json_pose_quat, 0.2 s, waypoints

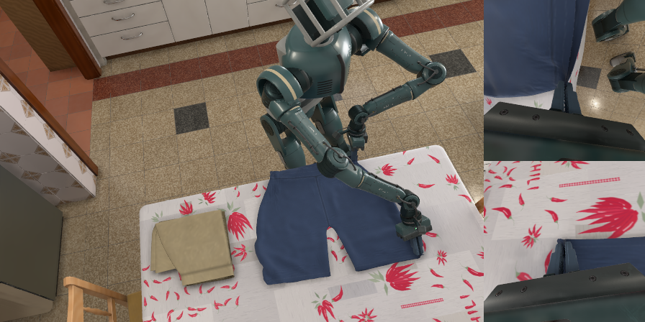R 713 -163 18, 63 -24 -74, -35 -94 0, 6. L 293 -29 30, 23 -20 -95, -74 60 -31, 3. Base. Camera 711 -805 1404, -45 26 -85, 65 76 -11
{"right": {"position": [0.713, -0.163, 0.018], "rotation": [0.066, 0.917, -0.164, 0.357], "gripper": 0.006}, "left": {"position": [0.293, -0.029, 0.030], "rotation": [0.063, -0.425, 0.891, -0.144], "gripper": 0.003}, "base": [0.000, 0.000, 0.000]}

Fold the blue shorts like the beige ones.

{"right": {"position": [0.712, -0.163, 0.015], "rotation": [0.066, 0.918, -0.163, 0.355], "gripper": 0.007}, "left": {"position": [0.294, -0.029, 0.029], "rotation": [0.062, -0.425, 0.892, -0.144], "gripper": 0.006}}
